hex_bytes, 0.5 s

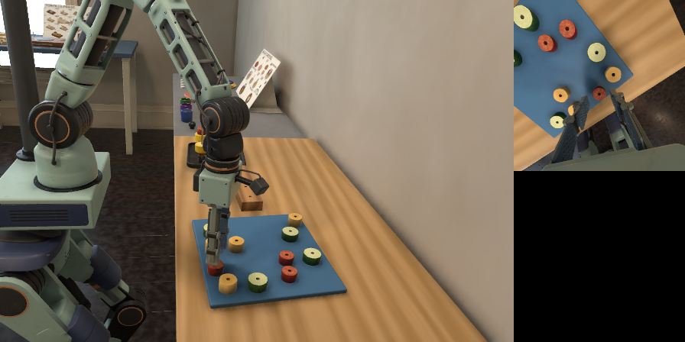R -36 501 700, 0 100 1, -19 1 -98, 48. Base. Camera 578, 4 42 91, 100 -9 0

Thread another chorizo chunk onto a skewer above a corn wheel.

801808940800800800A70800800800
